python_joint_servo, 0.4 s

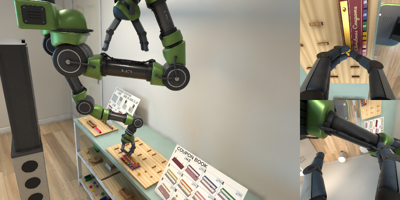R joints 29 78 129 20 115 -14, 232 -344 1628, 0 0 -100, 100 0 0, 126, tips 0 -75 146, 12 74 147, -12 74 147. L joints -21 15 61 13 -110 20, 448 55 868, 6 -1 -100, -100 3 -6, 1, tips 0 7 142, 12 -10 146, -12 -12 146. Torso joints 828. Base. Camera -65 -999 1707, 50 79 -35, 86 -51 6
right.servo_j([0.499, 1.363, 2.255, 0.348, 2.005, -0.243])
right.gripper.move(0.126)
right.move_thumb(0.000, -0.075, 0.146)
right.move_index(0.012, 0.074, 0.147)
right.move_middle(-0.012, 0.074, 0.147)
left.servo_j([-0.370, 0.256, 1.063, 0.221, -1.915, 0.350])
left.gripper.move(0.001)
left.move_thumb(0.000, 0.007, 0.142)
left.move_index(0.012, -0.010, 0.146)
left.move_middle(-0.012, -0.012, 0.146)
torso.move(0.828)
base.move(0.000, 0.000, 0.000)

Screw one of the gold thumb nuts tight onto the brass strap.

right.servo_j([0.496, 1.363, 2.253, 0.346, 2.005, -0.241])
left.servo_j([-0.492, 0.243, 1.070, -0.353, -1.854, -0.593])
left.gripper.move(0.000)
left.move_thumb(0.000, -0.005, 0.136)
left.move_index(0.012, 0.003, 0.140)
left.move_middle(-0.012, 0.001, 0.140)
